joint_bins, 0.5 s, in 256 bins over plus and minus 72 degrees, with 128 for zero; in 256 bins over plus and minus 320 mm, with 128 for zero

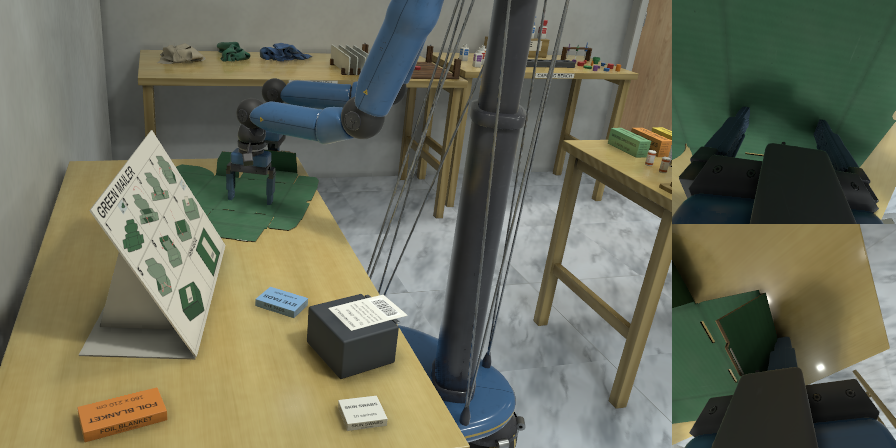R joints -2 7 82 -1 -90 2, 476 -207 16, 0 -2 -100, 0 -100 2, 0. L joints -24 13 74 0 -87 -67, 477 41 15, 0 1 -100, -100 1 0, 94. Torso joints 750. Base. Camera 54 1597 671, 11 -91 -41, -99 -15 6

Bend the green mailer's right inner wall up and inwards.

128 127 132 125 125 127 1 128 128 132 128 123 128 255 128 128 128 128
